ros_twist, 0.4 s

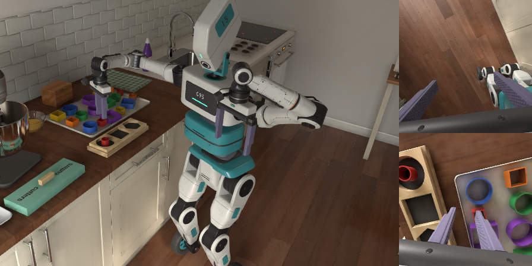R 386 -439 92, 0 0 -100, -3 -100 0, 45. L 320 361 311, 0 0 -100, 0 -100 0, 128. Base. Camera 1234 1130 1017, -61 -62 -50, -74 66 8

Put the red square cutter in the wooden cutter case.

right_twist: {linear: {x: -0.040, y: -0.086, z: -0.044}, angular: {x: 0.00, y: 0.00, z: 0.64}}
right_gripper: {position: 0.045}
left_twist: {linear: {x: 0.000, y: 0.000, z: 0.000}, angular: {x: 0.00, y: 0.00, z: 0.00}}
left_gripper: {position: 0.128}
cmd_vel: {linear: {x: 0.000, y: 0.000}, angular: {z: 0.000}}
